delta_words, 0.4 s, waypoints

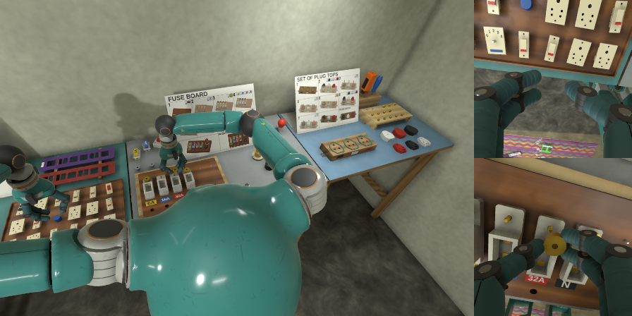R -211 775 660, 0 100 1, 79 -1 61, 16, tips 0 -17 145, 12 17 147, -12 16 146. L -518 683 393, 0 100 0, 90 0 43, 25, tips 0 22 145, 12 -21 146, -12 -21 146. Base. Camera 856, 4 72 69, 100 -6 0

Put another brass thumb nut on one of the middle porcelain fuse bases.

R left 7 down 3 away 1 close 15t500508497i500493498m500494498 L open 1t500500500i500500500m500500500 B500500500
